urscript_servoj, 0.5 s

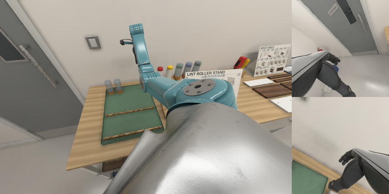R joints 57 30 24 72 -14 -95 12, 500 -632 298, 0 1 -100, 54 -84 0, 68, tips 15 5 125, 21 88 125, 4 88 125. L joints 104 56 -50 98 78 -109 35, 455 332 531, 0 0 -100, -100 0 0, 96, tips 15 12 123, 21 -106 124, 4 -106 125. Torso joints 421. Base. Head -58 46. Camera 74 -71 619, 37 -59 -72, -85 -53 0
servoj([0.9918, 0.5281, 0.4263, 1.2583, -0.2482, -1.6660, 0.2103]) # right
rq_move(74) # right
set_thumb([0.015, 0.005, 0.125]) # right
set_index([0.021, 0.088, 0.125]) # right
set_middle([0.004, 0.088, 0.125]) # right
servoj([1.8173, 0.9785, -0.8759, 1.7131, 1.3570, -1.9040, 0.6109]) # left
rq_move(0) # left
set_thumb([0.015, 0.012, 0.123]) # left
set_index([0.021, -0.106, 0.124]) # left
set_middle([0.004, -0.106, 0.125]) # left
set_torso([0.421])
set_base([0.000, 0.000, 0.0000])
set_head([-1.0152, 0.7991])

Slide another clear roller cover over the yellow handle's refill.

servoj([0.9869, 0.5318, 0.4326, 1.2633, -0.2437, -1.6673, 0.2056]) # right
rq_move(73) # right
set_index([0.021, 0.089, 0.125]) # right
set_middle([0.004, 0.089, 0.125]) # right
servoj([1.8223, 0.9773, -0.8737, 1.7240, 1.3622, -1.9124, 0.6225]) # left
set_base([0.075, 0.073, -0.0058])
set_head([-1.0142, 0.7991])
